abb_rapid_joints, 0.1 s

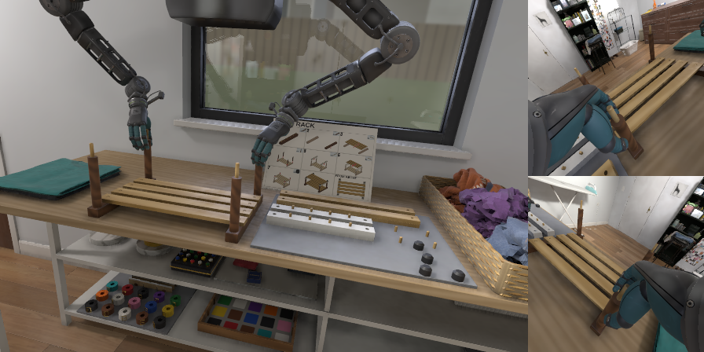R joints -7 77 -101 117 -81 -50 138, 7 -270 161, -6 21 -98, 95 30 0, 46, tips 15 16 125, 21 77 125, 4 77 125, -12 77 121. L joints -12 61 -96 119 -67 -55 117, 5 152 161, -5 -21 -98, -96 30 -1, 47, tips 15 -16 124, 21 -78 125, 4 -78 125, -12 -78 122. Torso joints 710. Base. Camera 986 363 426, -93 -19 -31, -22 97 8
T_ROB_R: MoveAbsJ [-7.1,76.7,-101.3,116.6,-80.5,-50.0,138.0], vmax, fine, tool0;
T_ROB_R: g_MoveTo 45.9;
T_ROB_R: Set_thumb [15.0,16.1,124.7];
T_ROB_R: Set_index [20.9,76.9,125.5];
T_ROB_R: Set_middle [4.4,77.2,125.0];
T_ROB_R: Set_ring [-12.5,77.2,121.3];
T_ROB_L: MoveAbsJ [-12.0,61.4,-96.4,119.3,-67.1,-55.5,116.5], vmax, fine, tool0;
T_ROB_L: g_MoveTo 46.9;
T_ROB_L: Set_thumb [15.1,-15.8,124.3];
T_ROB_L: Set_index [21.0,-77.8,125.1];
T_ROB_L: Set_middle [4.5,-77.8,125.0];
T_ROB_L: Set_ring [-12.3,-77.9,121.9];
Set_torso [710.2];
Set_base [0.0,0.0,0.0];

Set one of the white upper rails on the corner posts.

T_ROB_R: MoveAbsJ [-7.5,79.4,-101.1,122.1,-78.2,-50.6,134.3], vmax, fine, tool0;
T_ROB_R: g_MoveTo 46.4;
T_ROB_R: Set_thumb [15.1,16.2,124.7];
T_ROB_R: Set_index [20.8,77.8,125.4];
T_ROB_R: Set_middle [4.5,77.3,125.0];
T_ROB_R: Set_ring [-12.5,77.3,121.3];
T_ROB_L: MoveAbsJ [-12.5,63.9,-96.4,123.1,-66.8,-56.2,114.9], vmax, fine, tool0;
T_ROB_L: g_MoveTo 46.6;
T_ROB_L: Set_thumb [15.4,-16.0,124.3];
T_ROB_L: Set_index [21.0,-76.9,125.1];
T_ROB_L: Set_middle [4.5,-77.9,125.0];
T_ROB_L: Set_ring [-12.3,-78.2,121.9];
Set_base [0.0,0.1,0.0];
